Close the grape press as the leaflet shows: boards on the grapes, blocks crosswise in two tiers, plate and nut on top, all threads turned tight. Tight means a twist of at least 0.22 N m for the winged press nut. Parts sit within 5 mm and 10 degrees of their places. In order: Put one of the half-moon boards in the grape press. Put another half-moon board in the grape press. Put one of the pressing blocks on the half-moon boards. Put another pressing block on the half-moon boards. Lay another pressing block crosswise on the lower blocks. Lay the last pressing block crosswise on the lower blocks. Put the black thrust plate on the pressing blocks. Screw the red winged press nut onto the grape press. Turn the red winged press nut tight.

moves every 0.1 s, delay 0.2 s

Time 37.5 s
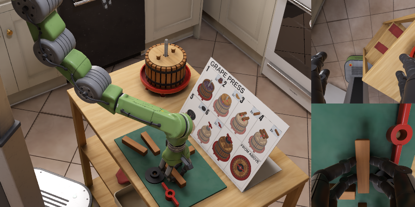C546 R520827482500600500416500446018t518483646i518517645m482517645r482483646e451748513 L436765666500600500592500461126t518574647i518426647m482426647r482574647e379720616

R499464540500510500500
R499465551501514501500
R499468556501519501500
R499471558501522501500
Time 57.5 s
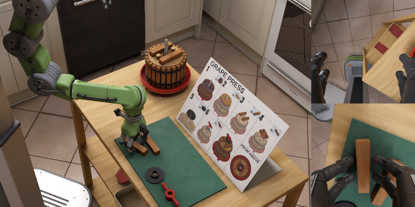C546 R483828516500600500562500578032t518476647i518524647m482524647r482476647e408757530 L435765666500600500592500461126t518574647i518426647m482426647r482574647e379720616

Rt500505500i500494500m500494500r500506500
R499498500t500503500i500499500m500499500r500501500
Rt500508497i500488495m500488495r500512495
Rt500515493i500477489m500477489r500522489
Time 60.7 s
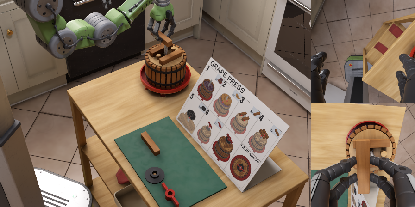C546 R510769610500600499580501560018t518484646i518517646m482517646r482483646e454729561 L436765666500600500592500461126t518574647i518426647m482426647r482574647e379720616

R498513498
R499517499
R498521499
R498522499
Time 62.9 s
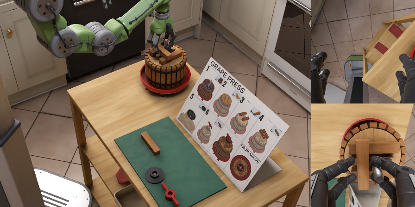C546 R510783610501600500580499561029t518478646i518522647m482522647r482478647e452737560 L436765666500600500592500461126t518574647i518426647m482426647r482574647e379720616

R486495464
R487508449499502501500
R489518440499502501500
R492524436499502501500e476515467
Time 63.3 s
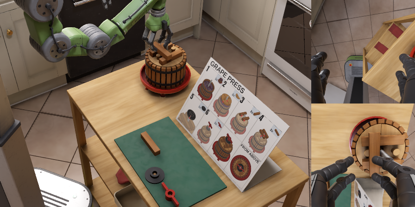C546 R505776601501600501581498559032t518476646i518524647m482524647r482476647e447737554 L436765667500600500592500461126t518574647i518426647m482426647r482574647e379720616

R493526436499502500500e476514470
R494527437499503500500e475513474
R495528437
R496527437499502500500
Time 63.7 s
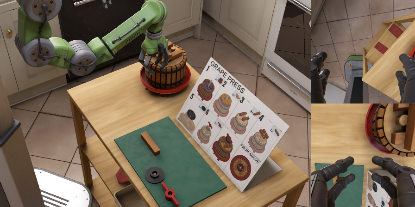C546 R502785574501600501583499556032t518476646i518524647m482524647r482476647e436744539 L436765666500600500592500461126t518574647i518426647m482426647r482574647e379720616

R496528437499502500500
R497528437499502500500
R498528438499502500500
R498526441499502500500
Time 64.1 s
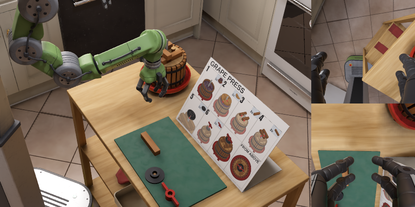C546 R501797548501600501584499554032t518476646i518524647m482524647r482476647e426749531 L435765666500600500592500461126t518574647i518426647m482426647r482574647e379720616

R498523448
R498517462498501500500
R498511477
R498505489
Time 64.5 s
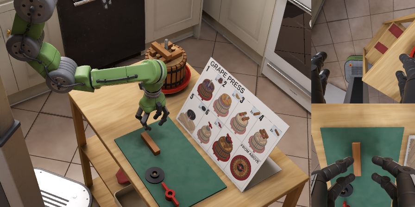C546 R500808523500600501586499552032t518476646i518524647m482524647r482476647e423752528 L435765666500600500592500461126t518574647i518426647m482426647r482574647e379720616

hold
R499499499
hold
R499500499
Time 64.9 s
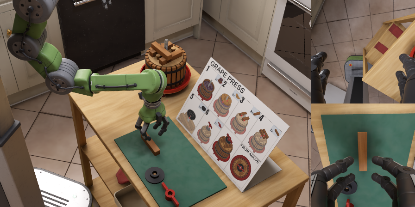C546 R500811517500600500586500551032t518476646i518524647m482524647r482476647e424752527 L435765666500600500592500461126t518574647i518426647m482426647r482574647e379720616

R498505501
R496511503
R495519505
R495525505500501500500
R496525504
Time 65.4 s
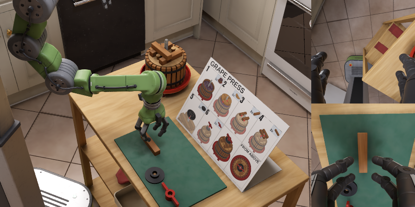C546 R500814517500600499586500551032t518476646i518524647m482524647r482476647e423753527 L436765666500600500592500461126t518574647i518426647m482426647r482574647e379720616

R498522502501500499500
R499516500
R498510499
R498504499
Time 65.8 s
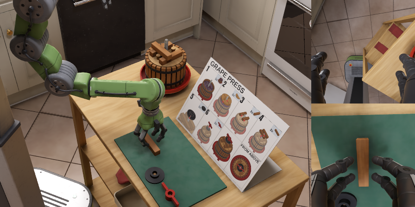C546 R499825519500600500586500550032t518476646i518524647m482524647r482476647e422755528 L435765666500600500592500461126t518574647i518426647m482426647r482574647e379720616

hold
hold
hold
Rt500504500i500495500m500495500r500505500
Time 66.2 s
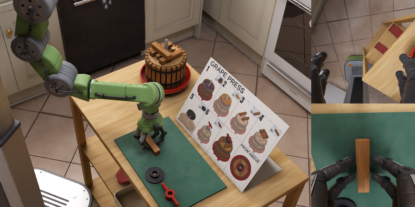C546 R498828519500600500586500550032t518476646i518524647m482524647r482476647e422755528 L435765666500600500592500461126t518574647i518426647m482426647r482574647e379720616

R500500500
Rt500504500i500495500m500495500r500505500
Rt500504500i500495500m500495500r500505500
Rt500504500i500495500m500495500r500505500
Rt500501500i500498500m500498500r500502500
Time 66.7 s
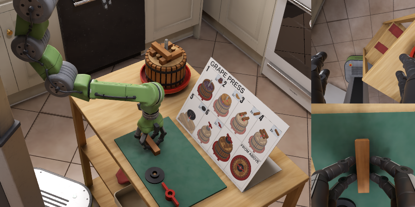C546 R499828519500600500586500550024t518480646i518520647m482520647r482480647e422755528 L435765666500600500592500461126t518574647i518426647m482426647r482574647e379720616

Rt500507497i500488495m500488495r500512495
Rt500515493i500477489m500477489r500523489
Rt500520491i500471485m500470485r500530485
Rr500529486
R499495499m500472486r500528486
R498488500
R499477504
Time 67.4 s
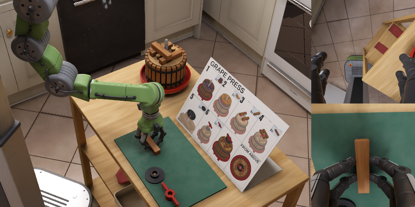C546 R499828519500600500586500550018t518483646i518517646m482517646r482483646e422755528 L436765666500600500592500461126t518574647i518426647m482426647r482574647e379720616

R501465510500499500500
R503457521
R505456535500499500500
R507459545500498500500
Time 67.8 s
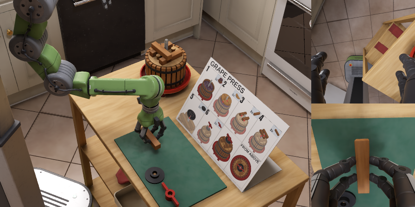C546 R499819521501600500586499551018t518483646i518516646m482517646r482483646e422754528 L435765666500600500592500461126t518574647i518426647m482426647r482574647e379720616

R508462550500498501500e518487507 Le500500500
R509464552501498501500
R509465553501498501500
R509466553501498500500
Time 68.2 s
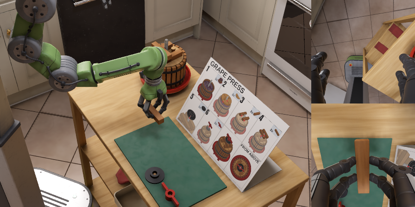C546 R502801539501600499585500553018t518483646i518516646m482517646r482483646e426750530 L435765666500600500592500461126t518574647i518426647m482426647r482574647e379720616

R509466554501498500500
R509466554501498500500
R509466554501498500500
R510467554501498500500e528473528 Le500499501
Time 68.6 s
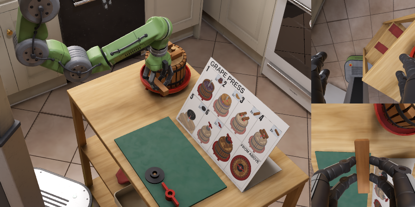C546 R506789559501600499584500555018t518483646i518516646m482517646r482483646e436744536 L436765666500600500592500461126t518574647i518426647m482426647r482574647e379720616

R510468554501498500500e528471530
R511472555501498500500e529474533
R513478557501498500500e528477537
R514487555
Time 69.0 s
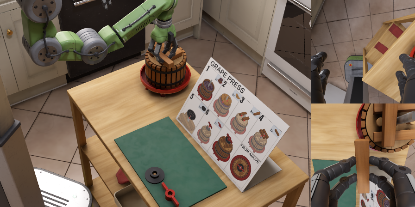C546 R511773586500600499582500558018t518483646i518516646m482517646r482483646e448733548 L436765666500600500592500461126t518574647i518426647m482426647r482574647e379720616

R514496550501499499500
R511502539501499499500
R507504525
R504502513
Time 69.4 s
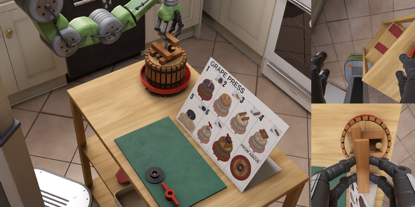C546 R518768610499600499580501559018t518483646i518516646m482517646r482483646e460725563 L436765666500600500592500461126t518574647i518426647m482426647r482574647e379720616

hold
hold
R498500498
hold
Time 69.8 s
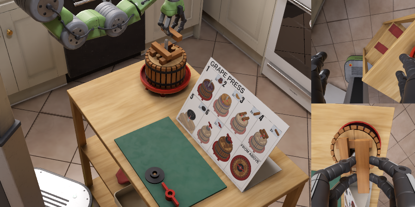C546 R521769618499600499580501560018t518483646i518516646m482517646r482483646e463723569 L436765667500600500592500461126t518574647i518426647m482426647r482574647e379721616

R499501499
R499504499
R499509499
R498515499
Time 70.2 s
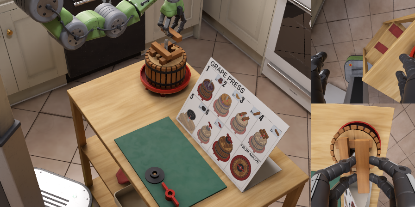C546 R520770617500600500580500560018t518483646i518516646m482517646r482483646e463724568 L436765666500600500592500461126t518574647i518426647m482426647r482574647e379720616

R498519499
R498522499
R498521499
R498519499
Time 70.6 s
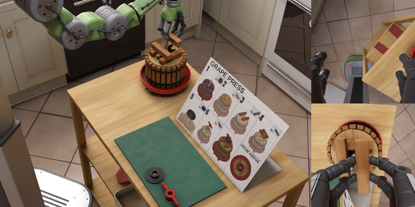C546 R521776617500600500580500560018t518483646i518516646m482517646r482483646e462727568 L436765666500600500592500461126t518574647i518426647m482426647r482574647e379720616

R498514499
R498508499
R498504499
hold
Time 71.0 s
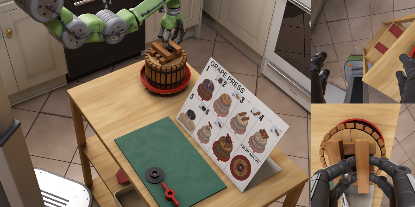C546 R521785617500600500580500560018t518483646i518516646m482517646r482483646e462730567 L436765666500600500592500461126t518574647i518426647m482426647r482574647e379720616

Rt500519491i500473487
hold
hold
R499498499t500510496i500486494m500485494r500515494
Rt500500501i500499500m500499500r500501500
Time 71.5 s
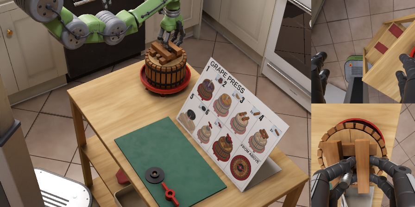C546 R520786617500600500580500560018t518483646i518516646m482517646r482483646e461731567 L436765666500600500592500461126t518574647i518426647m482426647r482574647e379720616

Rt500499500i500501500m500501500r500499500
R498498499t500498500i500501500m500501500r500499500
Ri500501500m500501500r500499500
R498497499t500499500r500499500
R498491499
R497484499
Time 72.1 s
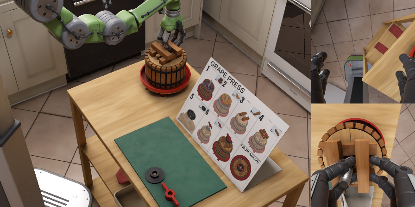C546 R521786617500600500580500560023t518480646i518519646m482519647r482480647e461730567 L436765666500600500592500461126t518574647i518426647m482426647r482574647e379720616

R493472496500499500500
R489465489500498500500i500502500m500502500r500499500
R485469477500497500500t500499500
R484480463499496500500i500502500m500502500r500499500
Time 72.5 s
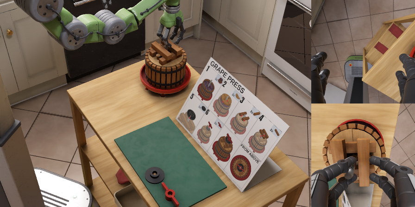C546 R520780617500600500580500560024t518480646i518519646m482519647r482480647e461729567 L436765666500600500592500461126t518574647i518426647m482426647r482574647e379720616

R484493449499494501500r500499500
R486503439499493501500t500499500i500501500
R489511435499493501500
R491516434499493501500e476510466 Le501498501
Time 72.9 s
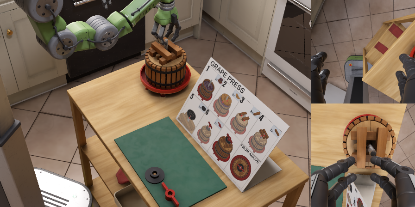C546 R514771602501600501576499565027t518479646i518521647m482521647r482479647e454731557 L435765666500600500592500461126t518574647i518426647m482426647r482574647e379720616

R492519435499493501500e477509469
R493521435499492501500
R494522435499492500500
R495523436498493500500
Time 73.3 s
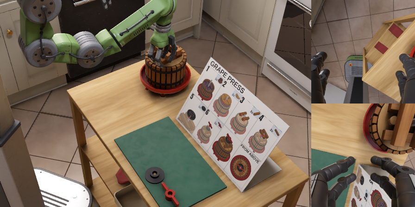C546 R510777574501600501568499573028t518478646i518522647m482522647r482478647e443736541 L436765666500600500592500461126t518574647i518426647m482426647r482574647e379720616

R495524436498493500500
R495524435499492500500
R496525436499492500500
R496525436499493500500
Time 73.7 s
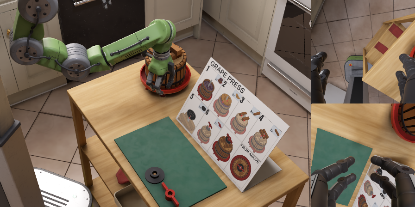C546 R508786547501600501560499580028t518478646i518522647m482522647r482478647e434741532 L435765666500600500592500461126t518574647i518426647m482426647r482574647e379720616

R496525436499493500500
R496525436499492500500e501503490
R497525436499493500500e505502489
R496525437499494500500e508502487
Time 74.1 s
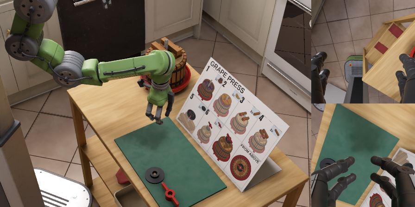C546 R507797520500600501551499586028t518478646i518522647m482522647r482478647e431745527 L435765666500600500592500461126t518574647i518426647m482426647r482574647e379720616

R496523441499495499500
R497520448498496499500
R497514462498497500500
R497509476
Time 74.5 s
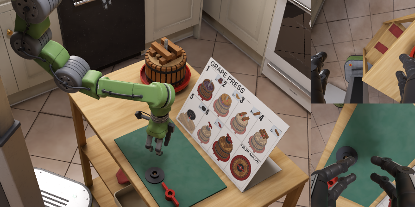C546 R506808494500600501542499591028t518478646i518522647m482522647r482478647e434745521 L435765666500600500592500461126t518574647i518426647m482426647r482574647e379720616

R497504488
hold
hold
hold
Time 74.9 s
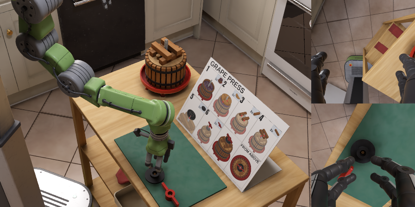C546 R505813482500600500540500592028t518478646i518522647m482522647r482478647e437746517 L436765666500600500592500461126t518574647i518426647m482426647r482574647e379720616

R497505501
R495512502
R493520503
R493525502
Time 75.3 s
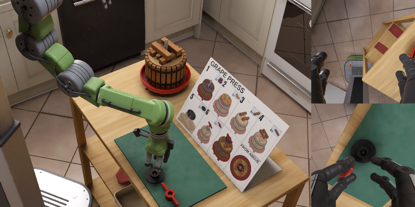C546 R505813482500600500540500592028t518478646i518522647m482522647r482478647e436746518 L435765666500600500592500461126t518574647i518426647m482426647r482574647e379720616

R494526502
R497522501
R499516500
R499510499
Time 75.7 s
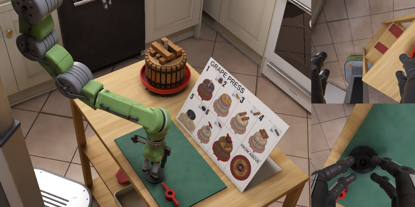C546 R503822484499600500540500592028t518478646i518522647m482522647r482478647e435749518 L435765666500600500592500461126t518574647i518426647m482426647r482574647e379720616

R499504499500500499500
hold
hold
Rt500504500i500495500m500495500r500505500
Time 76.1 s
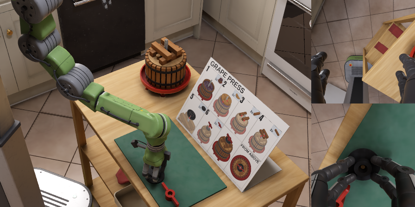C546 R503829484500600500540500592028t518478646i518522647m482521647r482478647e436750518 L436765666500600500592500461126t518574647i518426647m482426647r482574647e379720616

R498500500
Rt500504500i500495500m500495500r500505500
Rt500504500i500495500m500495500r500505500
Rt500504500i500495500m500495500r500505500
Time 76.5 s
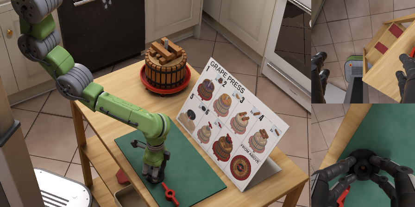C546 R503829484500600500540500592022t518481646i518519647m482519647r482481647e435750518 L435765666500600500592500461126t518574647i518426647m482426647r482574647e379720616

Rt500504500i500495500m500495500r500505500
Rt500504500i500499500m500495500r500501500
Rt500504501m500499500
Rt500502499i500494498m500495498r500506498
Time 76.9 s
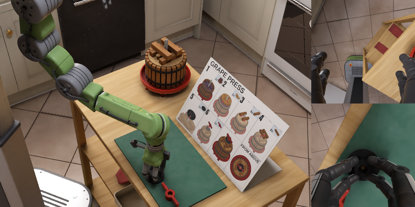C546 R503829484500600500540500592014t519486646i518515647m482513647r482485647e435750518 L435765666500600500592500461126t518574647i518426647m482426647r482574647e379720616

Rt500506497i500487495m500489495r500513495
Rt500509495i500481492m500483492r500519492
Rt500509496
R499496500i500484493m500486494
R500488500m500489495r500514494
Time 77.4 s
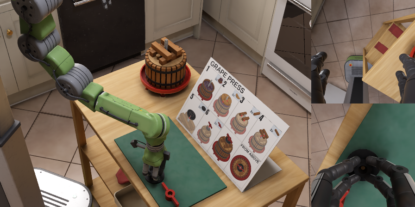C546 R503829484500600500540500592008t519489646i518512646m482509645r482487646e435750518 L436765666500600500592500461126t518574647i518426647m482426647r482574647e379720616

R501478504500499499500m500488494
R500469512500498500500
R500463525500498500500
R502462539500498500500
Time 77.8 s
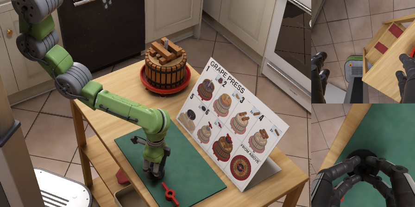C546 R503823485501600500539500592008t520488646i518512646m482507645r482490646e434749519 L436765666500600500592500461126t518574647i518426647m482426647r482574647e379720616

R503464549500497500500
R503466553501497501500
R504467555501497501500
R504468555501496500500e500489508 Le502499500
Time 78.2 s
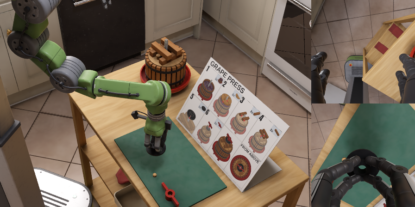C546 R504809500501600499536501593008t520488646i518512646m482507645r482490646e430747524 L435765666500600500592500461126t518574647i518426647m482426647r482574647e379720616

R503469556501496500500e503489508
R503470556501496500500e507490508
R504470556501496500500e512489509 Le500498500
R504470556501496500500e515488511 Le500500500
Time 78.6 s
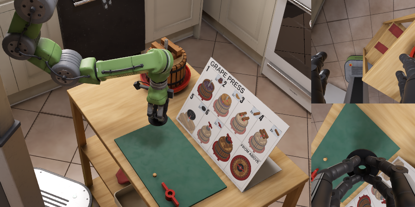C546 R506794527501600499530501595008t520488646i518512646m482507645r482490646e429743528 L436765666500600500592500461126t518574647i518426647m482426647r482574647e379720616

R504470557501497501500e518488513
R504471558501497500500e520486516 Le501499501
R504472558501496500500
R503473558501496500500
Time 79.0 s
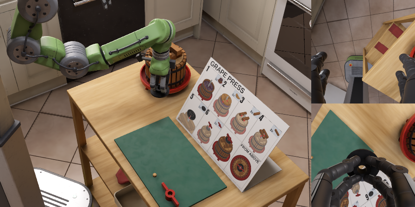C546 R508782551500600499525501597008t520488646i518512646m482507645r482490646e434738532 L436765666500600500592500461126t518574647i518426647m482426647r482574647e379720616

R504474559501496500500
R504479560501496500500
R505484561501497500500
R506489562501497500500
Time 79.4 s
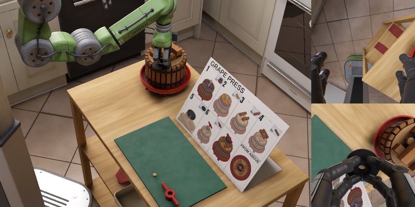C546 R510772577500600499519501598008t520488646i518512646m482507645r482490646e443732542 L436765666500600500592500461126t518574647i518426647m482426647r482574647e379720616

R506495559501497500500
R505500553501498499500
R504502541501498499500
R502502527
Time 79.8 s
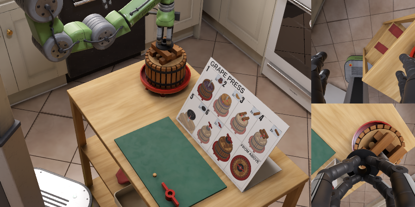C546 R514769603499600498515502599008t520488646i518512646m482507645r482490646e453727556 L436765666500600500592500461126t518574647i518426647m482426647r482574647e379720616

R500500514
hold
hold
R499499499501500499500
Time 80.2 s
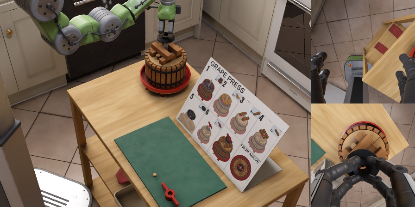C546 R515771614500600499514501599008t520488646i518512646m482507645r482490646e458725565 L436765667500600500592500461126t518574647i518426647m482426647r482574647e379720616

hold
hold
R500499500
R500501500500500501500
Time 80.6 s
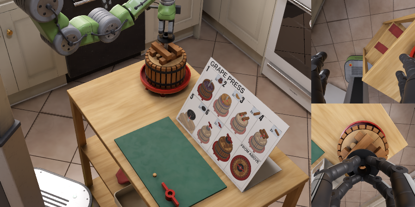C546 R515771614500600500514500599008t520488646i518512646m482507645r482490646e457726564 L436765666500600500592500461126t518574647i518426647m482426647r482574647e379720616

R500504500
R499507499
R498511499
R498513499
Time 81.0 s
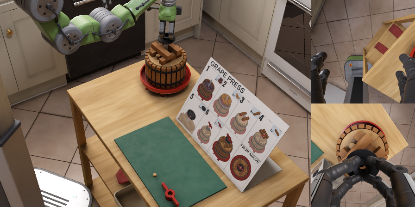C546 R516773614499600499514501599008t520488646i518512646m482507645r482490646e458726565 L436765666500600500592500461126t518574647i518426647m482426647r482574647e379720616

R498513499
R498512499
R498509499
R498505499
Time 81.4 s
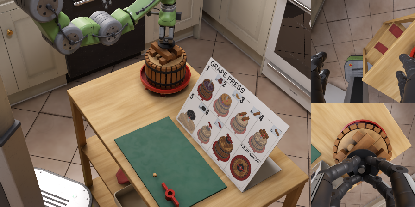C546 R516778614499600499514501599008t520488646i518512646m482507644r482490646e458729564 L436765666500600500592500461126t518574647i518426647m482426647r482574647e379720616

R499501499
hold
R498499499
hold
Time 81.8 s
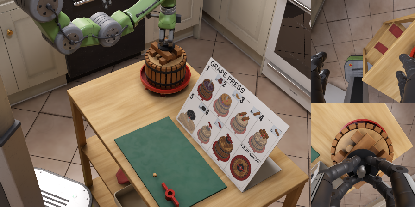C546 R516781614499600500514500599008t520488646i518512646m482507645r482490646e458730564 L436765666500600500592500461126t518574647i518426647m482426647r482574647e379720616

R498500499m500489495
R498499499t499504498i500491496m500495497r500508496
Rt499496500i500502500m500506501r500497500
Rt499490501i500509501m500514502r500489501
Rt499490501i500510501m500515502r500488501
Rt499491501i500510501m500512501r500488501
Ri500508501m500508501r500492501
